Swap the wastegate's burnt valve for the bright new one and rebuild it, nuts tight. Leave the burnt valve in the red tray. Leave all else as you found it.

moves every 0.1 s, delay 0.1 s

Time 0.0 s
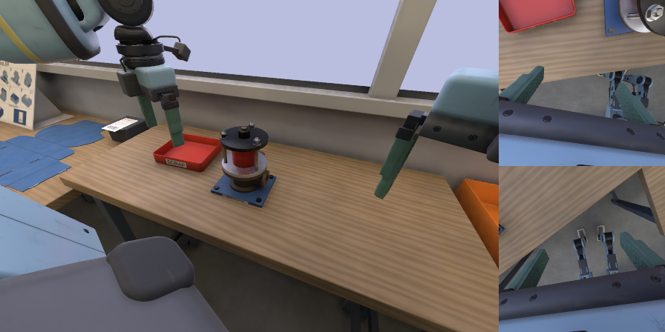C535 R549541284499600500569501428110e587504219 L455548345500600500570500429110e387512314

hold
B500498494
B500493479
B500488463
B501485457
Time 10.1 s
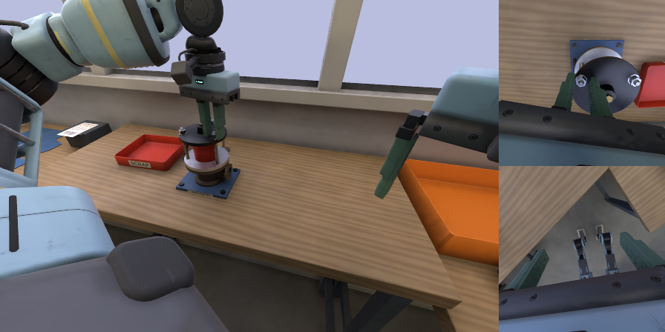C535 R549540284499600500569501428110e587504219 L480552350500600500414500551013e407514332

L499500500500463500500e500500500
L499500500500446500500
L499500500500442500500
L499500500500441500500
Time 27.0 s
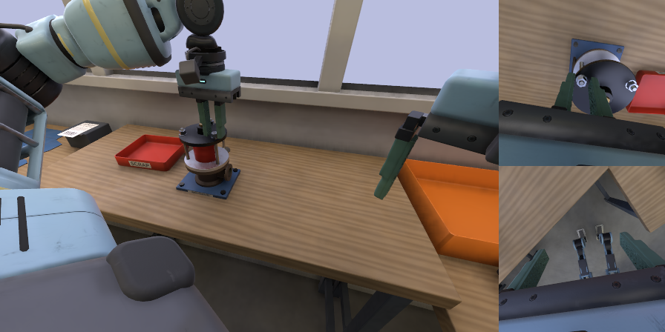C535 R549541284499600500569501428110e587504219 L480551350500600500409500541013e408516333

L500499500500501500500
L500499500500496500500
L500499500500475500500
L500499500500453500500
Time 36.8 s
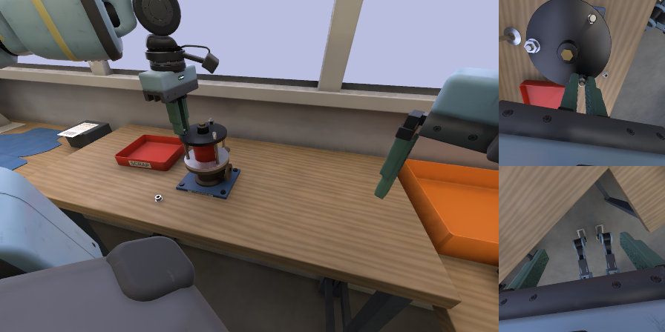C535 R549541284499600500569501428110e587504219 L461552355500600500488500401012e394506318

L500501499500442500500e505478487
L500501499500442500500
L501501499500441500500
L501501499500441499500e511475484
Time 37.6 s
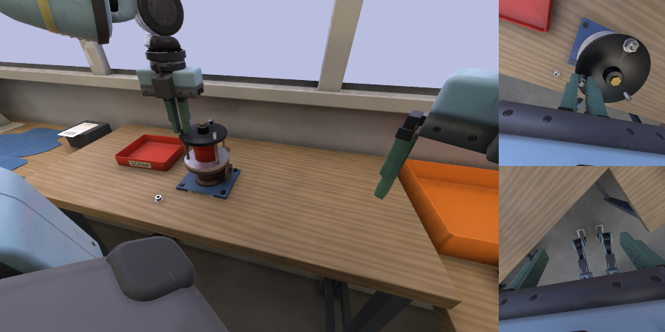C535 R549541284499600500569501428110e587504219 L461552355500600500600500509012e404485305

L502500499500449500500e515483488
L502500499500451500500e510490493
L502500499500451499500e503497498
L502500499500451499500e500500500
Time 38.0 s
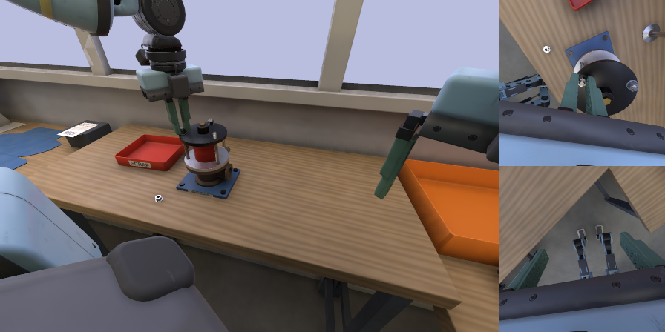C535 R549541284499600500569501428110e587504219 L461552355499600500565500576012e408480301

L502500499500451499500e500500500
L502500499500452499500e497503502
L502500499500458499500e492508505
L502500499500466499510e489511508
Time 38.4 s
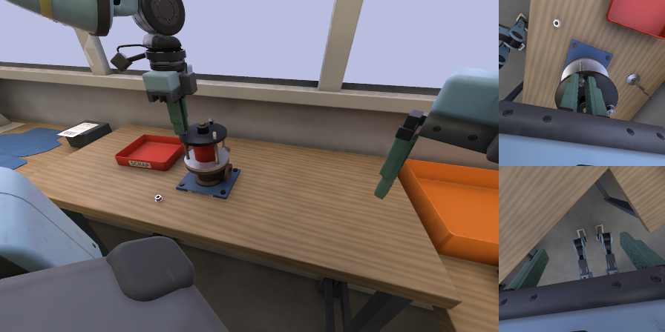C535 R549541284499600500569501428110e587504219 L461552355499600500500500600012e407481302

L501500499500479499500e492508506
L501500499500492499500
hold
hold
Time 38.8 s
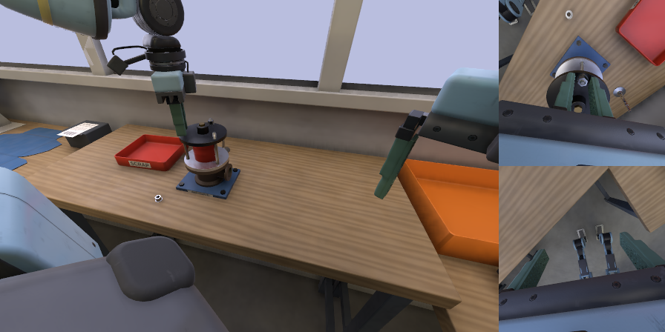C535 R549541284499600500569501428110e587504219 L461552355500600500480500598022e405483303

hold
L500500500500525500500
L500500500500550501500
L500501501500558501500
L500501501500559500500
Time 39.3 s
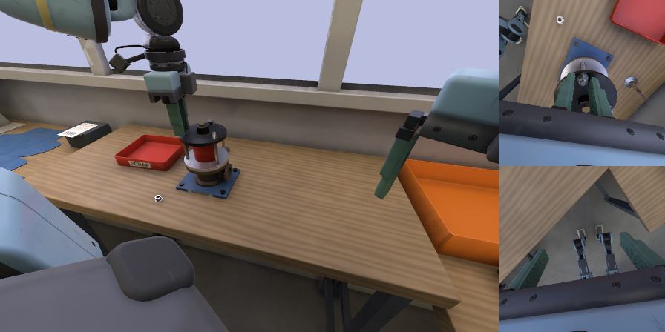C535 R549541284499600500569501428110e587504219 L461552355500600500529500596022e400491309

L500500500500559500500
L500500500500558501500
L500500500499558501500
L500500500499559500500
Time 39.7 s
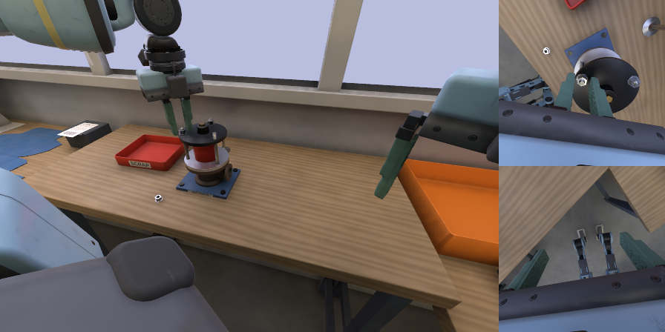C535 R549541284499600500569501428110e587504219 L461552355500600500593500537022e395502316

L499501500500559500500
L499501500500558500500
L500500500500558501500
L501500500500559501500
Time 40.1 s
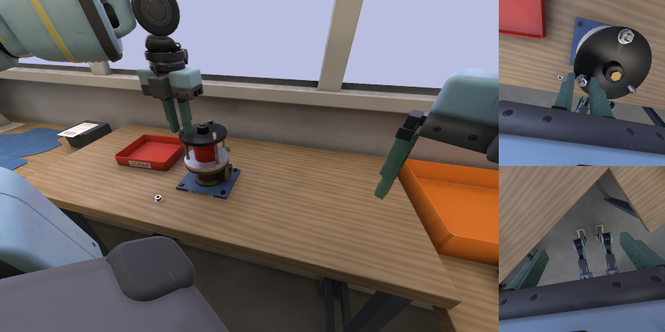C535 R549541284499600500569501428110e587504219 L461552355500600500587500451022e394511321

L500500500500559500500
L500500500500559500500
L500501500500559500500
L500500500500558500500
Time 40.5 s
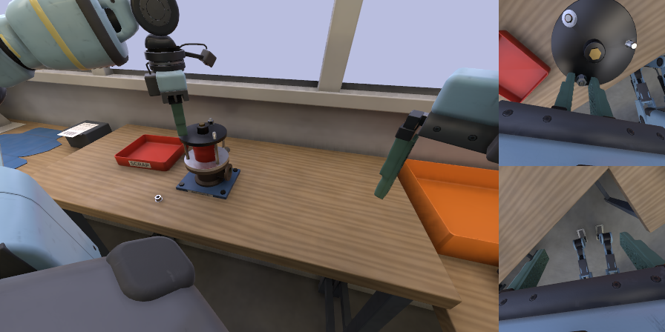C535 R549541284499600500569501428110e587504219 L461552355500600500515500401022e394517324

L500500500500558500500
L500500500500559500500
L500500500500559501500
L500500500500559500500
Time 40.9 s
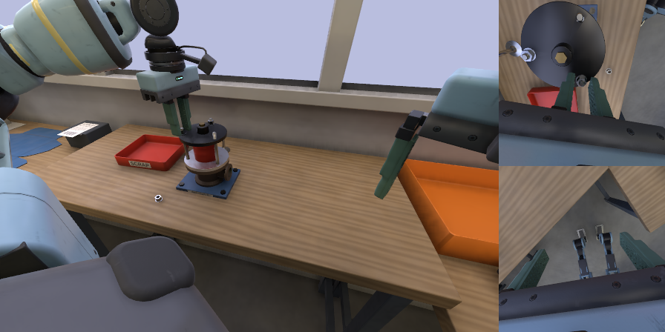C535 R549541284499600500569501428110e587504219 L461552355500600500432500426022e394520325

L501501500500559500500
L500500500500558500500
L500500500500554500500
L500500501500547500478
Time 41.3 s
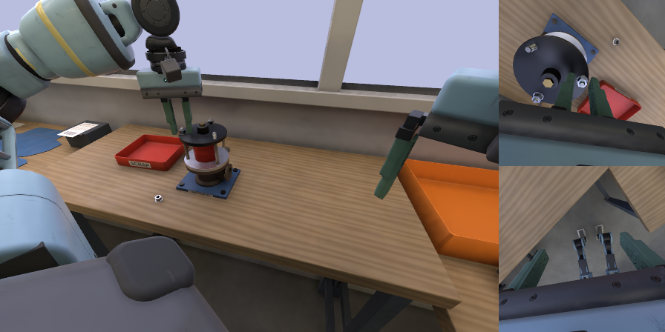C535 R549541284499600500569501428110e587504219 L461552355500600500400500506022e394522327

L500500500500529500500
L500500500500506500500
L500500500500477500500e499495497
L500500500500453500500
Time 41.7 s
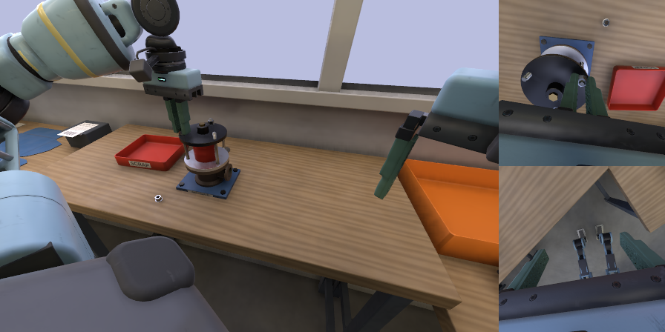C535 R549541284499600500569501428110e587504219 L461552355500600500406500533012e394521326

L500500500500443500500
L500500500500441500500
L500500500500441500500
L500500500500441500500
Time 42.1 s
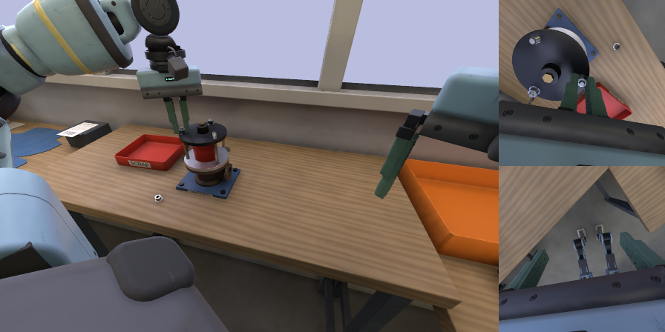C535 R549540284499600500569501428110e587504219 L461552355500600500413500450012e394518325

L500500500500441500500
L500500500500441500500
L500500500500441500500
L500500500500441500500
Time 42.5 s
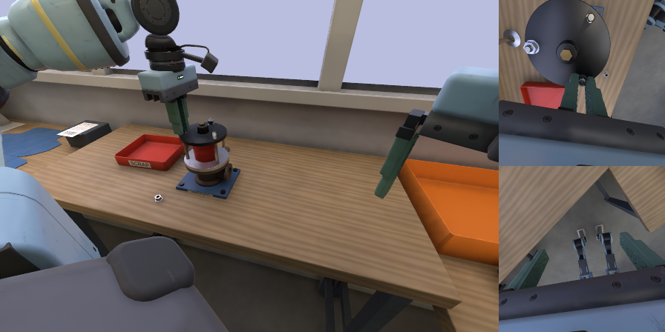C535 R549540284499600500569501428110e587504219 L461552355500600500485500401012e394514322

L500500500500442500500
L500499500500442500500
L500499500500441500500
L500499500500441500500
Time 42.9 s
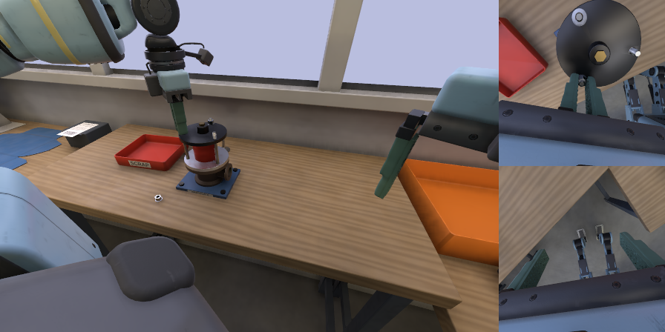C535 R549540284499600500569501428110e587504219 L461552355500600500568500426012e394508319

L500499500500441500500
L500499500500441500500e506476487
L500499500500441500500
L500499500500442500500
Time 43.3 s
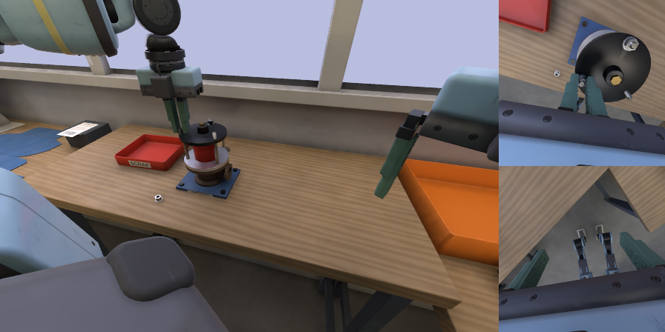C535 R549541284499600500569501428110e587504219 L461552355500600500600500508012e396499313

L500499500500442500500
L500499500500441500500e514474483
L500499500500441500500
L501499500500442500500
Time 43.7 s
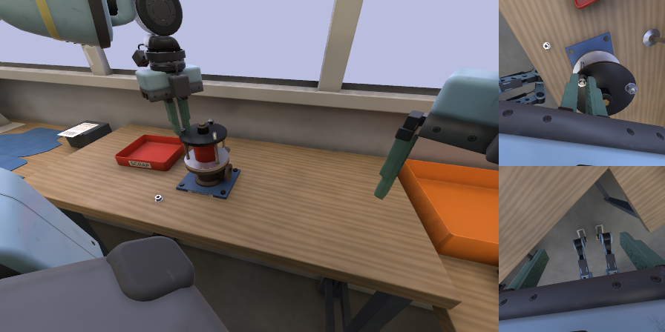C535 R549541284499600500569501428110e587504219 L461552355500600500556500583012e402488306

L501499500500442500500
L501499500500444500500
L501499500500459500500
L501499500500477500510e504497498
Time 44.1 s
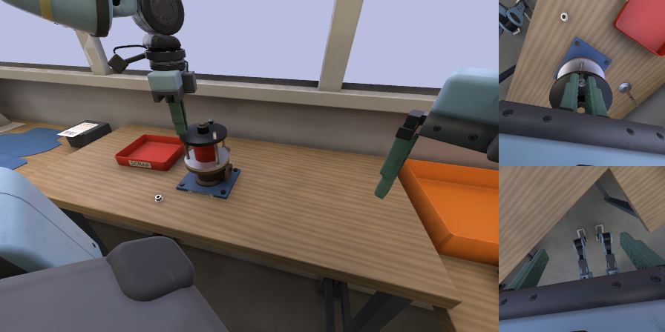C535 R549541284499600500569501428110e587504219 L461552355500600500475500597012e410479300

L501499500500490500500
hold
hold
hold
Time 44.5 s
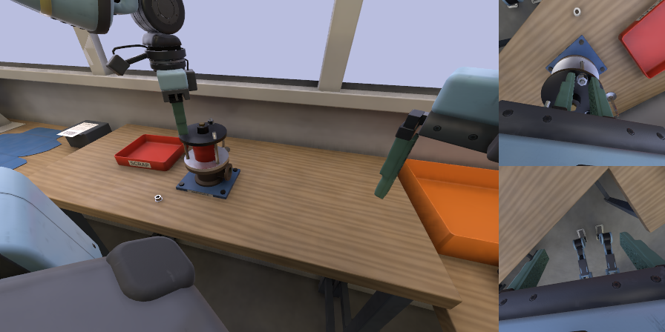C535 R549540284499600500569501428110e587504219 L461551355500600500462500592022e409479301

hold
L499500500500525500500
L499500500500550500500
L499501500500558500500
L500501500500558501500
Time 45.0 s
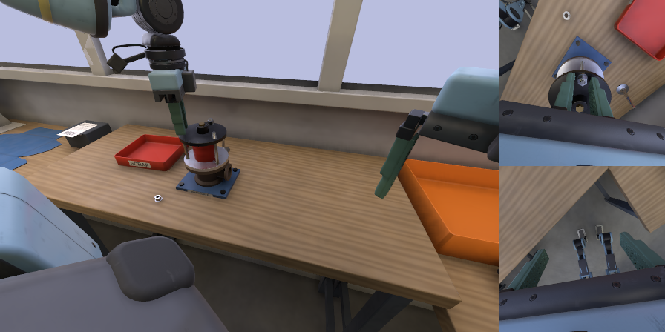C535 R549540284499600500569501428110e587504219 L461551355500600500510500600022e402487306

L500500500500558501500
L500500500500558500500
L500500500500559500500e490523514
L500500500500559500500
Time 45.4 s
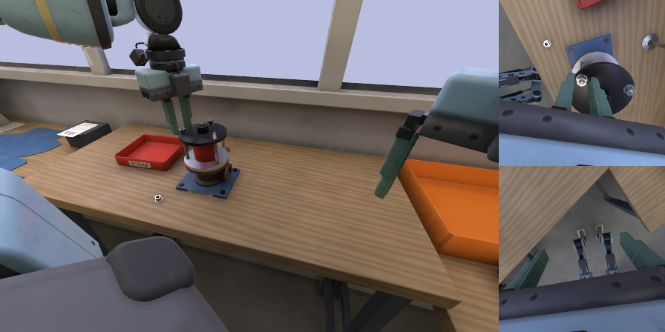C535 R549540284499600500569501428110e587504219 L461551355500600500584500555022e396498313

L500500500500558500500
L500501500500558501500
L500501500500559501500
L500500500500559500500
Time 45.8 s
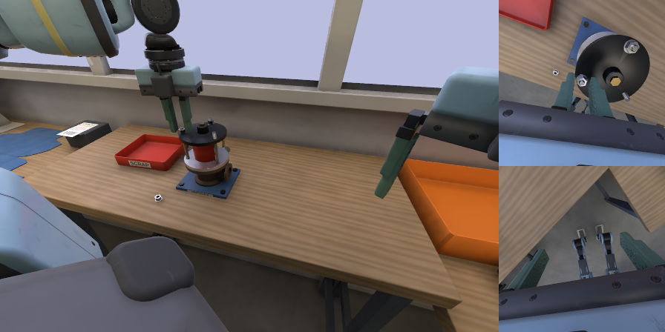C535 R549540284499600500569501428110e587504219 L461551355500600500595500469022e394508319

L500500500500559500500
L500500500500558501500
L500500500500558501500
L500500500500559500500
